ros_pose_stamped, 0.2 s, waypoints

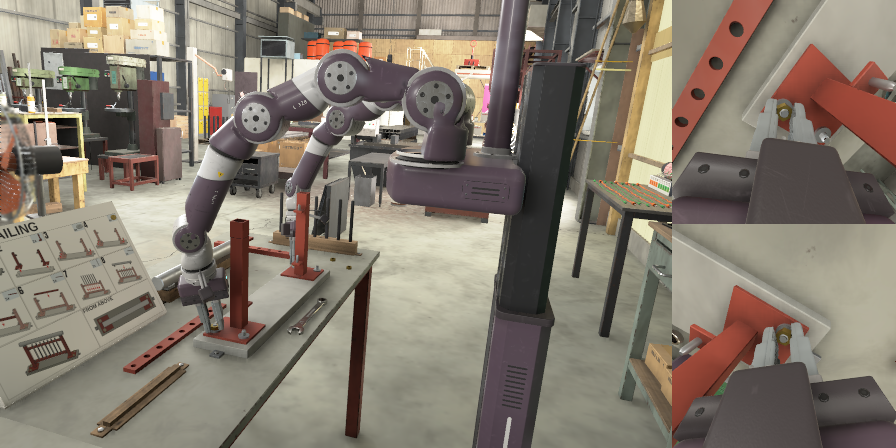R 481 -271 46, -10 26 -96, 57 -78 -27, 18. L 484 204 45, -8 -26 -96, -88 -44 19, 18. Base. Camera -32 1077 527, 27 -93 -24, -96 -29 5
right_pose: {position: {x: 0.4806, y: -0.2710, z: 0.0456}, orientation: {x: -0.943, y: -0.304, z: 0.010, w: 0.139}}
right_gripper: {position: 0.0177}
left_pose: {position: {x: 0.4843, y: 0.2040, z: 0.0452}, orientation: {x: 0.847, y: -0.513, z: 0.035, w: 0.135}}
left_gripper: {position: 0.0175}
base: {forward: 0.0000, left: 0.0000, turn_left: 0.000}

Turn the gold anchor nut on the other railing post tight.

right_pose: {position: {x: 0.4788, y: -0.2702, z: 0.0455}, orientation: {x: -0.988, y: -0.058, z: 0.046, w: 0.134}}
right_gripper: {position: 0.0140}
left_pose: {position: {x: 0.4841, y: 0.2024, z: 0.0452}, orientation: {x: 0.690, y: -0.710, z: 0.068, w: 0.123}}
left_gripper: {position: 0.0141}
